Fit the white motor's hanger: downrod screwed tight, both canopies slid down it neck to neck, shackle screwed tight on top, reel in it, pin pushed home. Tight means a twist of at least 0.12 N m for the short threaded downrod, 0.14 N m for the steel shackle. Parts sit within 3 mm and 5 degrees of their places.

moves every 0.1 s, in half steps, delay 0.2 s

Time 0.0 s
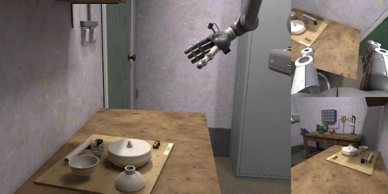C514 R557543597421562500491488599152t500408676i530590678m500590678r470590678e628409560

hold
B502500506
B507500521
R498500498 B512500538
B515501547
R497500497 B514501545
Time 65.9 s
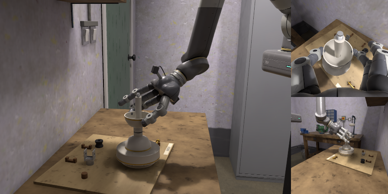C514 R494578493429560464453497588081t500443676i530594676m500547678r470595676e567445489

R500500500
hold
Rt500510500m500485498
Rt500503500m500495499
Rt500499500m500501500
Rt500498500m500502500
Rt500497500m500503500
Rt500496501m500504500
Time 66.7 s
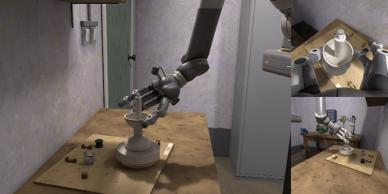C514 R494579493429560464453497588085t500441676i530594676m500549678r470595676e567445489

Rt500487501i500514493m500515500r500515492
Rt500487500i500517491m500515500r500517491
Rt500491500i500521488r500516490
R502498502t500499499i500520486m500503500r500519486
R505488503t500500499
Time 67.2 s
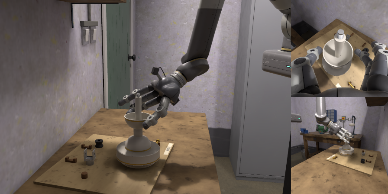C514 R494579493429560464453497588108t500431677i530605671m500562678r470606671e567445489

R509478504t500501500m500499500
R506472501502504498500i500500499m500493500r500501499
R497470495503508495500t500504500i500501499m500499500r500501499e536468484
R480468484506514491500t500506500i500501500m500495500r500499500
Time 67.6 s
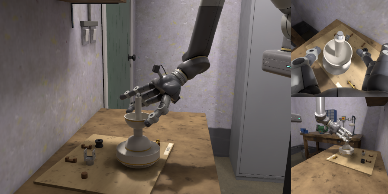C514 R495576494429560464453497588113t500429676i530624658m500565678r470624657e569443490

R466472476509522486500t500504500i500502499m500503500r500501499
R454476475513526483500e549478459
R446478479514528481500e538486465
R445484483516526478500e518492488
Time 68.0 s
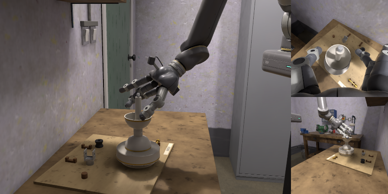C514 R491570491430566474463496593105t500433676i530625657m500561678r470624657e578436486

R445492491518526478500e492500512
R442504496517526476500
R440514496515524474500
R440526496513524475500e433544543
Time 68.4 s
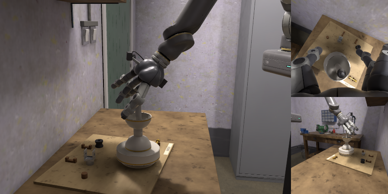C514 R480567488438578496481490598108t500433676i530625657m500564678r470625657e581434484

R445536493509522474500
R450546494504520472500
R454552495500518471500
R458556497498516472500
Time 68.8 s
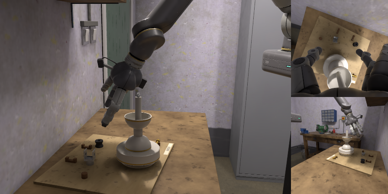C514 R467573487456588514496482598108t500433676i530625657m500564678r470625657e567443492

R463556498495514475500
R469556500491512475500
R472552502489508478500
R476548503488506480500
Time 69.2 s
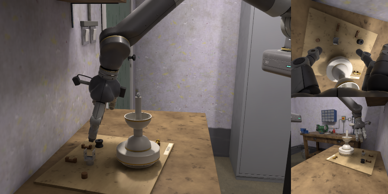C514 R458585486478596517505483598108t500433676i530625657m500564678r470625657e553465497

R478544503486506484500
R482538504487504488500
R489530504490504490500
R495520503492502493500
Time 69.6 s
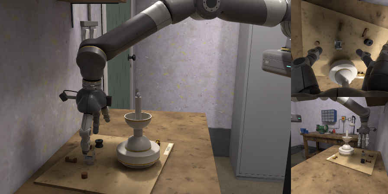C514 R453596486494599510508491599108t500433676i530625657m500564678r470625657e545489503

R497512503495500497500
R498504500
hold
hold
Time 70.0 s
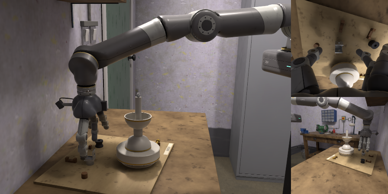C514 R452601487500600504510496599108t500433676i530625657m500564678r470625657e544505505

R500504500t500501500m500499500
R500510500t500510500m500490500
R500514500500502500500t500511500m500488500
R500514500t500510500m500488500
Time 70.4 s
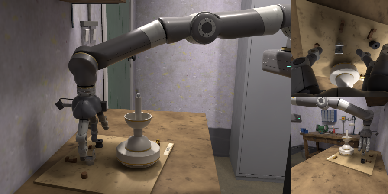C514 R452602487500600504510496599107t500434676i530625657m500564678r470625657e544506505

R500518500t500506500m500488500
R500518500t500505500m500488500
R500520500t500506500m500488500e506548501
R500518500t500507500m500488500e513562501
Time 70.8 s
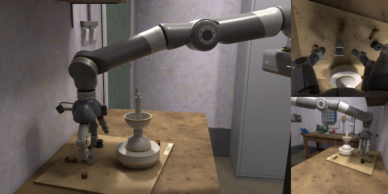C514 R452606487500600504510496599080t500444676i530625657m500548678r470625657e545511505

R503520503t500511500m500488500e504522501
R502516500t500512500m500488500e497470503
R502510500498500500500t500512500m500487500e497468505
Rt500512500m500488500
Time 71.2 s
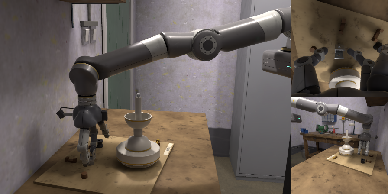C514 R452610487500600504510496599057t500453676i530625657m500533678r470625657e546519505

Rt500513500m500494500
Rt500513500m500495500
Rt500513500m500499500
Rt500502499i500499501m500493498r500499501
